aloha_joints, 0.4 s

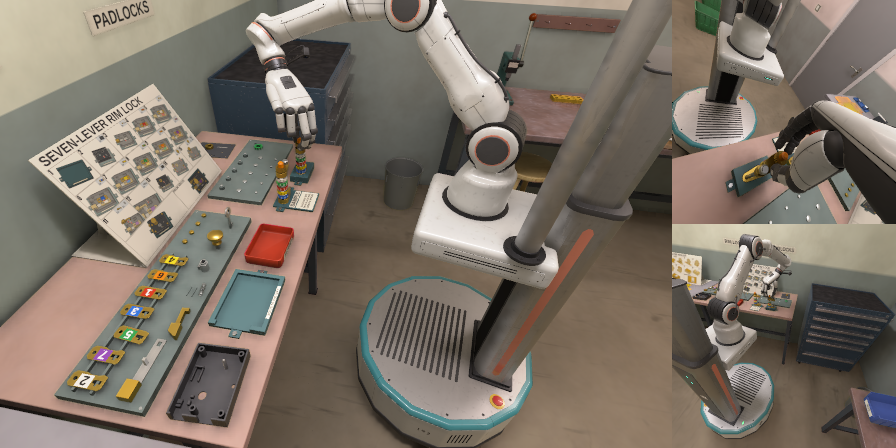R joints 7 38 73 -27 128 164, 576 -7 948, -3 1 -100, -79 61 3, 28, tips 21 42 176, 34 91 178, 9 91 178, -14 57 94, -30 55 85. Torso joints 476. Base. Camera 148 850 1443, 26 -72 -65, -93 -36 3
[0.114, 0.666, 1.283, -0.474, 2.239, 2.857, 0.21, 0.021, 0.042, 0.176, 0.034, 0.091, 0.178, 0.009, 0.091, 0.178, -0.014, 0.057, 0.094, -0.030, 0.055, 0.085, 0.476, 0.000, 0.000, 0.000]

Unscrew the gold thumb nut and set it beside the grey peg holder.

[0.128, 0.657, 1.302, -0.422, 2.200, 2.907, 0.21, 0.022, 0.042, 0.176, 0.034, 0.091, 0.178, 0.009, 0.091, 0.178, -0.014, 0.057, 0.094, -0.030, 0.056, 0.084, 0.476, 0.000, 0.000, 0.000]
